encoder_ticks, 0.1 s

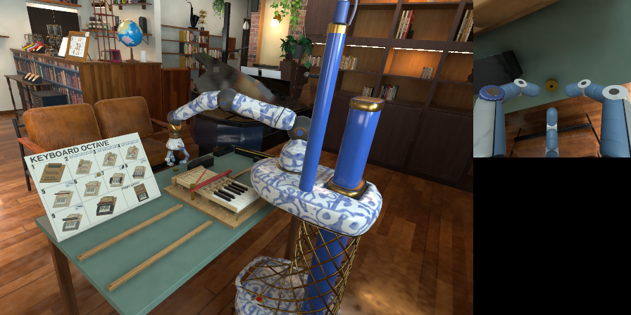R joints -20 70 -12 52 13 59 -34, 665 154 47, 1 -1 -100, 74 68 0, 42, tips 0 -29 133, 25 15 132, -25 14 133. Torso joints 575. Base. Camera -363 1015 650, 54 -75 -38, -79 -61 8
1822,2849,1907,2636,2194,2717,1667,42,0,-29,133,25,15,132,-25,14,133,575,0,0,2048

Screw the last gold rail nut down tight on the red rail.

1826,2872,1909,2618,2194,2712,1668,42,0,-29,132,26,15,132,-25,14,133,575,0,0,2048
